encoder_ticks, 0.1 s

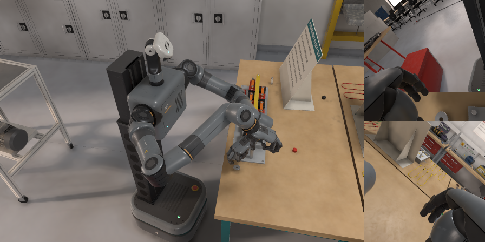R joints 76 66 -49 114 76 -79 45, 591 -109 301, 0 1 -100, 94 35 0, 60, tips 17 9 123, 27 85 125, 6 85 125, -13 40 66. L joints 51 29 -39 102 93 -96 -56, 468 -22 87, 0 0 -100, 61 80 0, 59, tips 17 -9 124, 27 -85 124, 6 -85 125, -13 -40 66. Torso joints 580. Base. Camera 731 -947 1229, -37 63 -68, 89 45 -7
2918,2801,1489,3349,2917,1147,2562,60,17,9,123,27,85,125,6,85,125,-13,40,66,2624,2377,1602,3204,3108,959,1410,59,17,-9,124,27,-85,124,6,-85,125,-13,-40,66,580,0,0,2048

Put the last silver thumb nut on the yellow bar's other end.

2918,2801,1489,3350,2916,1147,2564,60,17,9,123,27,84,125,6,85,125,-13,40,67,2593,2368,1574,3187,3077,988,1370,59,17,-9,124,27,-84,124,6,-84,125,-13,-41,66,580,0,0,2048
